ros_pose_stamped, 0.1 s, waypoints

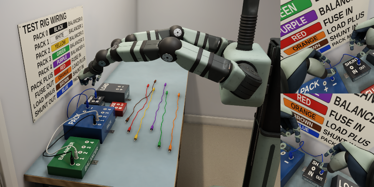R 740 -19 176, 4 44 -90, 100 -8 1, 13, tips 12 21 104, 13 57 105, 5 37 63, -9 33 55. L 729 81 189, 4 -44 -90, -100 -8 0, 13, tips 13 -21 105, 12 -56 106, 5 -36 63, -8 -34 56. Base. Camera 265 1253 678, 17 -90 -40, -98 -19 1
right_pose: {position: {x: 0.7402, y: -0.0187, z: 0.1762}, orientation: {x: -0.714, y: -0.663, z: -0.167, w: 0.150}}
right_gripper: {position: 0.0129}
right_thumb: {thumb_x: 0.0125, thumb_y: 0.0214, thumb_z: 0.1044}
right_index: {index_x: 0.0129, index_y: 0.0569, index_z: 0.1048}
right_middle: {middle_x: 0.0052, middle_y: 0.0367, middle_z: 0.0626}
right_ring: {ring_x: -0.0085, ring_y: 0.0335, ring_z: 0.0553}
left_pose: {position: {x: 0.7295, y: 0.0805, z: 0.1888}, orientation: {x: 0.714, y: -0.662, z: 0.167, w: 0.152}}
left_gripper: {position: 0.0126}
left_thumb: {thumb_x: 0.0126, thumb_y: -0.0212, thumb_z: 0.1050}
left_index: {index_x: 0.0123, index_y: -0.0564, index_z: 0.1058}
left_middle: {middle_x: 0.0053, middle_y: -0.0364, middle_z: 0.0627}
left_ring: {ring_x: -0.0082, ring_y: -0.0339, ring_z: 0.0560}
base: {forward: 0.0000, left: 0.0000, turn_left: 0.000}

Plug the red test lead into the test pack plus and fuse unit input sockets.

right_pose: {position: {x: 0.7291, y: -0.0331, z: 0.1706}, orientation: {x: -0.715, y: -0.663, z: -0.167, w: 0.150}}
right_gripper: {position: 0.0131}
right_thumb: {thumb_x: 0.0126, thumb_y: 0.0207, thumb_z: 0.1047}
right_index: {index_x: 0.0121, index_y: 0.0580, index_z: 0.1057}
right_middle: {middle_x: 0.0051, middle_y: 0.0372, middle_z: 0.0629}
right_ring: {ring_x: -0.0086, ring_y: 0.0334, ring_z: 0.0554}
left_pose: {position: {x: 0.7196, y: 0.0885, z: 0.1832}, orientation: {x: 0.714, y: -0.662, z: 0.167, w: 0.152}}
left_gripper: {position: 0.0130}
left_thumb: {thumb_x: 0.0127, thumb_y: -0.0210, thumb_z: 0.1051}
left_index: {index_x: 0.0123, index_y: -0.0565, index_z: 0.1052}
left_middle: {middle_x: 0.0051, middle_y: -0.0367, middle_z: 0.0629}
left_ring: {ring_x: -0.0082, ring_y: -0.0340, ring_z: 0.0555}
base: {forward: 0.0001, left: -0.0002, turn_left: 0.000}
